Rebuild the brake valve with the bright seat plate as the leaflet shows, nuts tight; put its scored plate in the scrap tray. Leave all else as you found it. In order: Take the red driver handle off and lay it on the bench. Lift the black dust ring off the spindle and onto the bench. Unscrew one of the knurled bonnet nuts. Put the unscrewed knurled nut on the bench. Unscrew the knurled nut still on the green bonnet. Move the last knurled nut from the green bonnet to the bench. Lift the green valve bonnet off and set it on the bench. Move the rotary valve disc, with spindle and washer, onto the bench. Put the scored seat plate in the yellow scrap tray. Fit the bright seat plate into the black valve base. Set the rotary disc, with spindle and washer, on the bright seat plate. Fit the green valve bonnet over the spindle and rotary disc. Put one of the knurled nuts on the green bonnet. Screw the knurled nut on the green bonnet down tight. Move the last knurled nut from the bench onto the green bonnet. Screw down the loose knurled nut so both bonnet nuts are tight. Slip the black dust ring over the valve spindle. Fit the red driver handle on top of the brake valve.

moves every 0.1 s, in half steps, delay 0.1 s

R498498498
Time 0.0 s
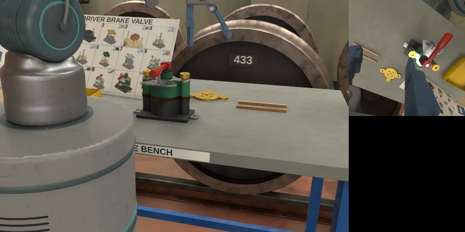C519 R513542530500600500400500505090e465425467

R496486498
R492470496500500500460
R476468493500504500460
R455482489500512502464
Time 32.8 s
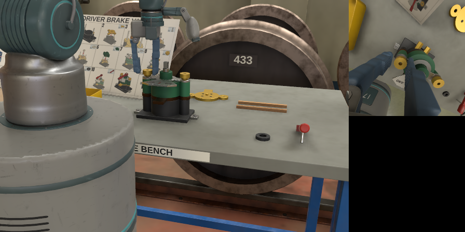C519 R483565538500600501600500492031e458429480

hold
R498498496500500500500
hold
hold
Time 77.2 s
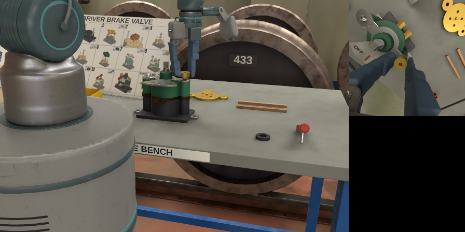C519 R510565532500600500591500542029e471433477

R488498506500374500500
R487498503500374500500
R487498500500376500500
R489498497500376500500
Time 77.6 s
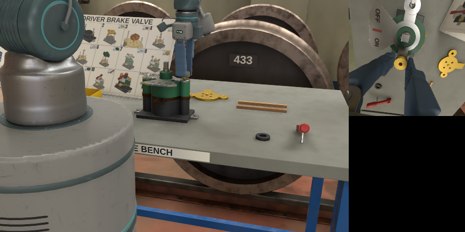C519 R508565534500600500525500597029e470432478

R488498495500374500500
R489498492500374500500
R491498490498374499500
R495498489498376499500
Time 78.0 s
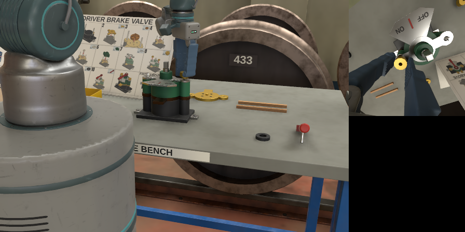C519 R505565533500600500442500581029e469432477

R496498487499374499500
R499498487499374498500
R502498487499374498500
R505498488500376498500
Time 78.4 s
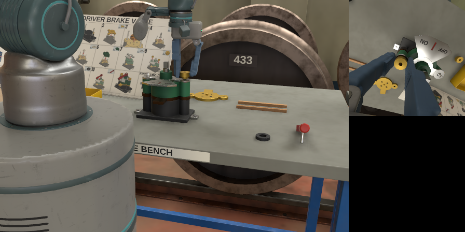C519 R504565530499600500400499507029e468431476

R508498489498376498500
R510498491499376497500
R512498493499374497500
R513498496500374497500
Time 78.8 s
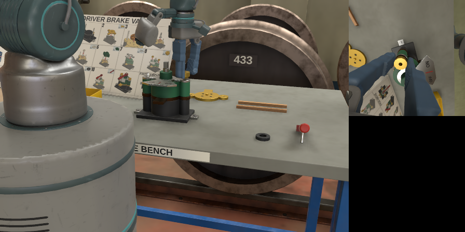C519 R505564527499600500430499428029e469430475

R513498499501374497500
R513498502501376497500
R513498505502380498500
R510498505502398498500
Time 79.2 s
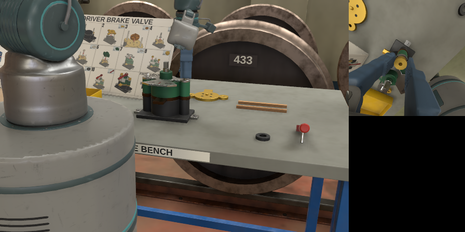C519 R508564527499600499511499401029e470431475

R505498504503422499510
R501498503503456499506
hold
R497498500501498498500
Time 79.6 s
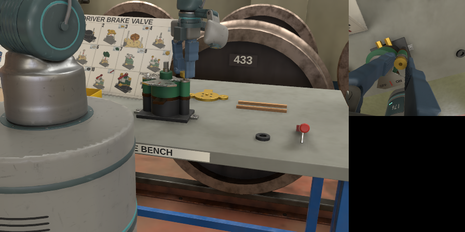C519 R510564527499600499563500422034e471431475

R497498500501506498500
R497496495501528498500
R495494491503556500500
R488494489500588500500
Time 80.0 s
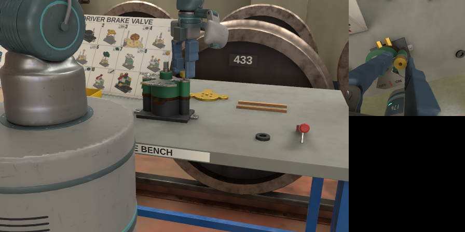C519 R510564527500600500559499419035e470431475

R483496490500612500500
R478498496500624500500
R480498499502624500500
R480496506502624500500
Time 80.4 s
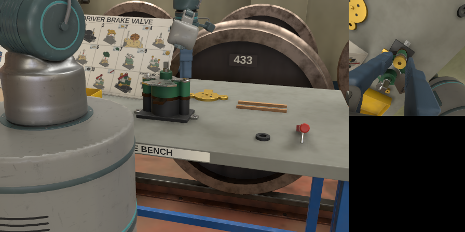C519 R507564526500600499491500400035e469430474

R482496510501624502500
R484498512501626502500
R488498514501626501500
R491498516502624501500
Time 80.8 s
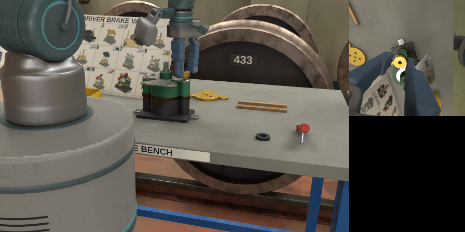C519 R504564528500600500418500443035e467430475

R495496517502624501500
R499498516500624500500
R505498516500624500500
R508498514501624502500
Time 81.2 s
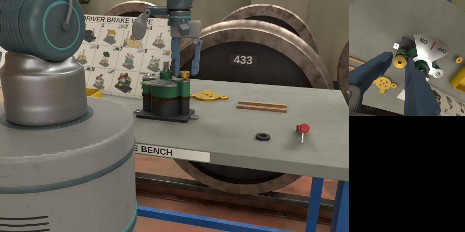C519 R503564531500600500404500527035e467431477

R511498512503624501500
R515496508502624499500
R515496504501624498500
R515498500500624500500
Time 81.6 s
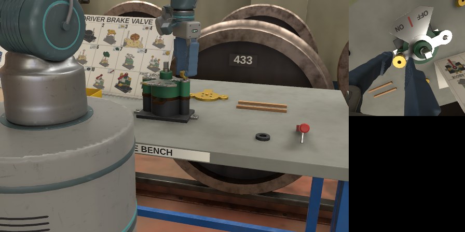C519 R506564534499600500459500591035e469432478

R517498497500624500500
R516498494500624500500
R516496490501624498500
R513496485501624497500
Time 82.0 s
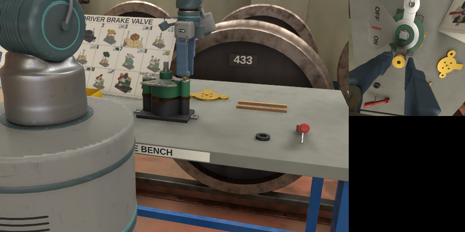C519 R509564534499600500544501590035e471433478

R509496483500624500500
R502498481500624500500
R498500481500622500500
R494500484498602500500
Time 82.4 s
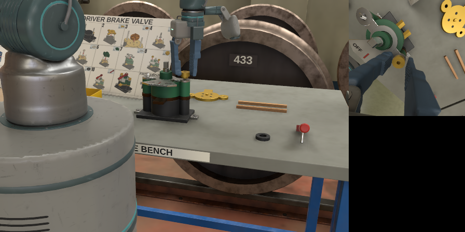C519 R512564532499600501594500535035e472432477

R492498488500578500481
R493498493500544500500
hold
hold
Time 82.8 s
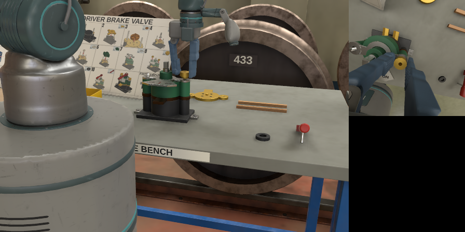C519 R511564529500600501595500467029e471432476

hold
hold
R498498501500474500500
R499498504500444500500
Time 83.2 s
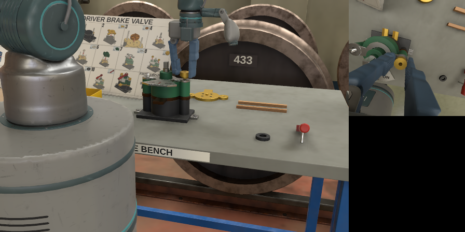C519 R511564529500600500595500468029e471432476

R498498509500410500500
R498498511500390500500
R494498510500378500500
R492498508500376500500
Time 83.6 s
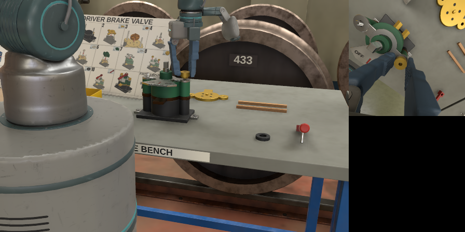C519 R510564532500600500595500532029e471432477

R490498508500376500500
R488498506500376500500
R487498503500376500500
R487498500500376500500
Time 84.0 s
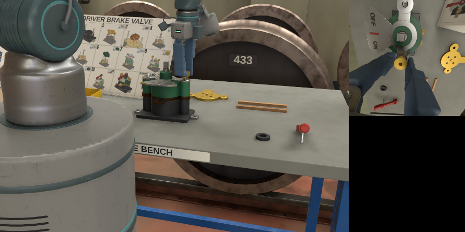C519 R508564534500600500537500593029e470433478

R487498497500376500500
R488498495500376500500
R491498492500376500500
R493498491500376500500
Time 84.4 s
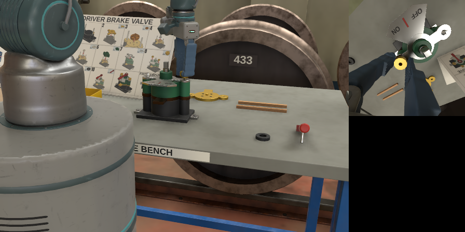C519 R505564533500600500453500588029e469432478

R495498489500376500500
R497498489500376500500
R500498488499376498500
R502498487499376498500
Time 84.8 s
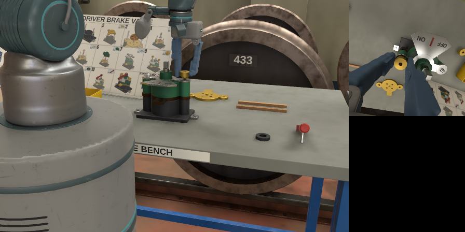C519 R504564531499600500402499521029e468431476

R505498487500376498500
R507496489500376500500
R510496491500376500500
R511494493501380498500
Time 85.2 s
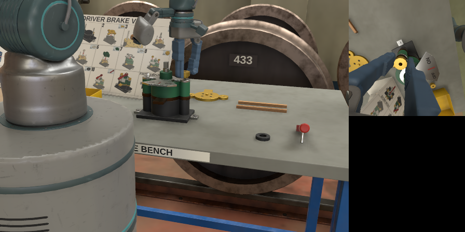C519 R505564528499600499421499439029e468430475

R510492496500398497500
R508492497501422497500
R504494500501456497500
R500494500
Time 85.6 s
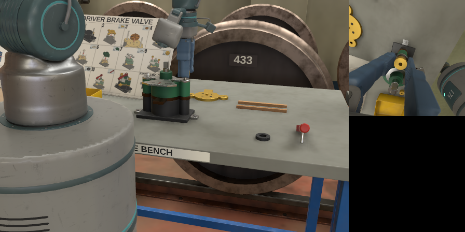C519 R507564527500600499475499403029e469430474

hold
hold
R498496500
R498486500
R498468500
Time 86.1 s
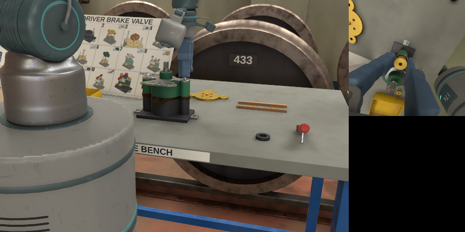C519 R507564527500600499478499402029e469430474

R500454500
R505454497
R521470495500504500500
R542494494500512500500
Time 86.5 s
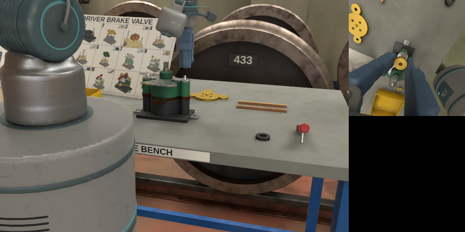C519 R508556527500600500478500403029e466427471

R566520491500522500500
R586534488500528500500
R598538484502530499500
R603538485502530499500
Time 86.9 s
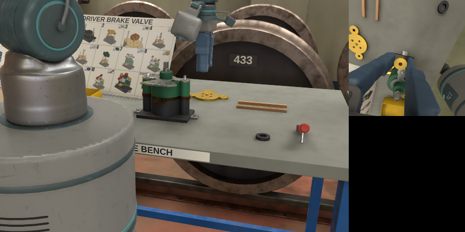C519 R522560525499600499463499407029e474431472

R602540484501530497500
R602540485501530497500
R602540486501530497500
R603540487501530497500
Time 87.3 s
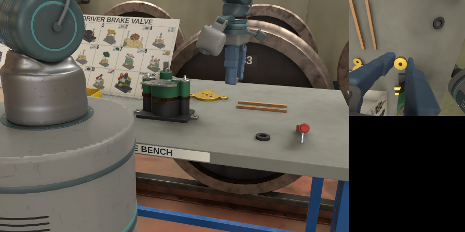C519 R543569523499600500444500417029e488440475

R603540486500530497500
R603540485500530497500
R602540485500530497500
R602540487501530499500
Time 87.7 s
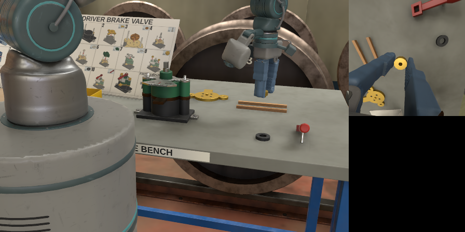C519 R564578520499600500428499430029e502453476

R593538487501528499500
R579534489501524498500
R553536492501516496500
R528544495501508496500
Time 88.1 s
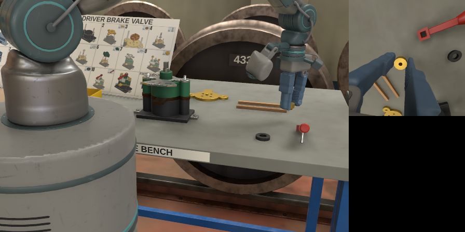C519 R583586518499600500417499445029e514468476

R507546497
R500536500
R497522501
hold
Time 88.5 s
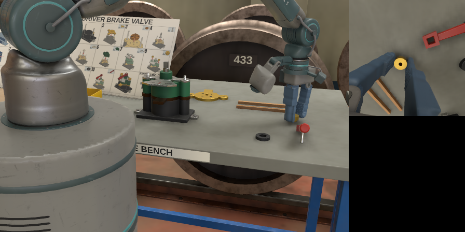C519 R585595518500600500415500447029e517475477

hold
hold
R497498498500500500510
R497498498500500500508
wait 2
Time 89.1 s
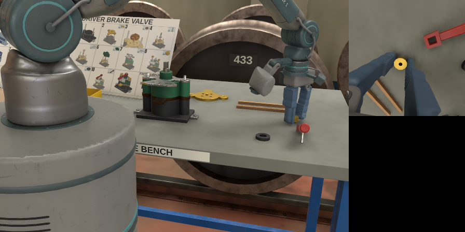C519 R585596518501600500415501447032e517476477

R498494499
R497478498
R495458497
R492438497
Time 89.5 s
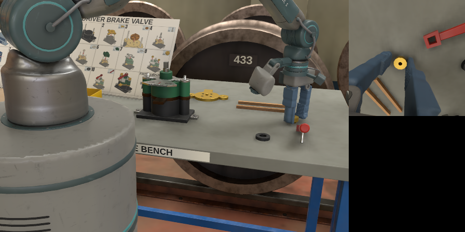C519 R585595518500600500416500446037e517475477

R485432498500498500519
R463438502500492500500
R436450507500486500500
R411456510499480502500
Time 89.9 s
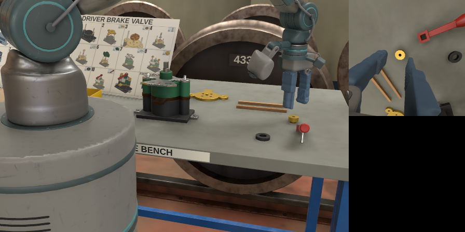C519 R582583518501600500417501445056e513466476

R397456510499478502500
R390454512499476502500
R389452512500476500500
R389452513500476503500
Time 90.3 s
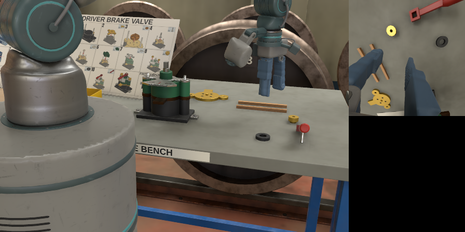C519 R562574520501600500426501433056e501451476

R388452513500476503500
R389452513500476503500
R388452514498476501500
R387454512498476501500
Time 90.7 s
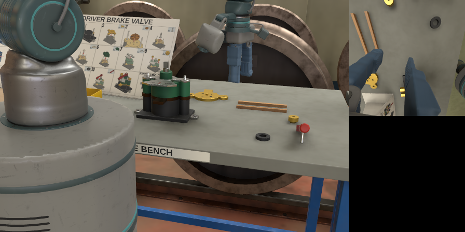C519 R540565523501600501438501421056e486439474

R389454513500476503500
R389452513499476503500
R389452513499476503500
R389454513499476503500
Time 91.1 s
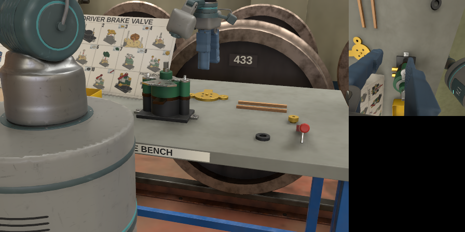C519 R518556526501600500452500412056e472429471

R394456512501476502500
R409462512501478502500
R428474509501482502500
R455502505
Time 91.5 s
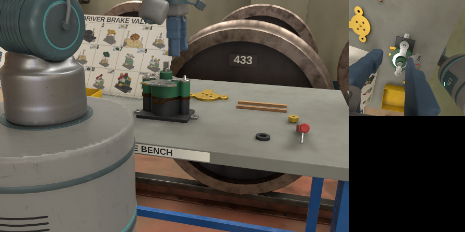C519 R498548528501600500467500405056e459423466

R477530501
R492544500
R496542499
R498526499500500500500
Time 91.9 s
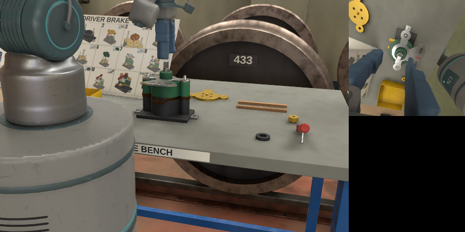C519 R492552529500600500471500404056e458424468

hold
hold
hold
R499510498
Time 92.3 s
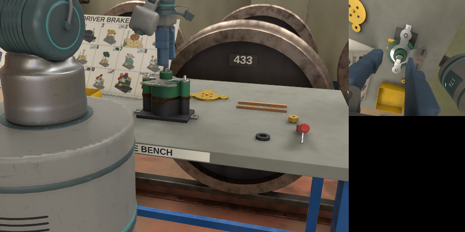C519 R491556529500600500471500404056e459425470

R499522498
R499534496
R499538498
R499532498
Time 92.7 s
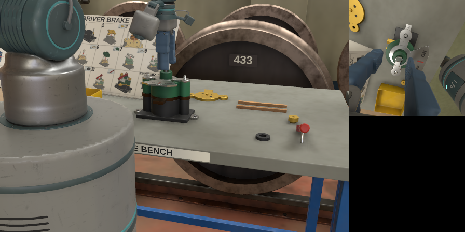C519 R492560529500600500471500404056e460426472

R501520502502498499500
R500508500
hold
hold
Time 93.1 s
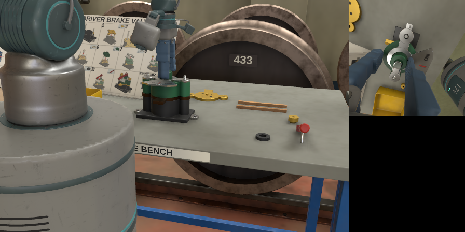C519 R492565530500600500472500404056e462428475

R498496499500500500464
hold
hold
hold
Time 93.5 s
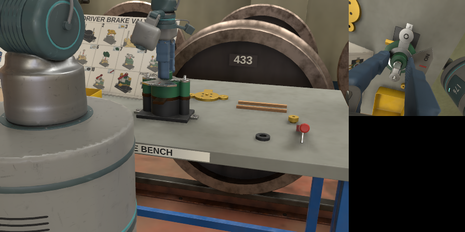C519 R492565530500600500472500404042e462428475

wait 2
R498496499
R498480499
R498464499
R499444498
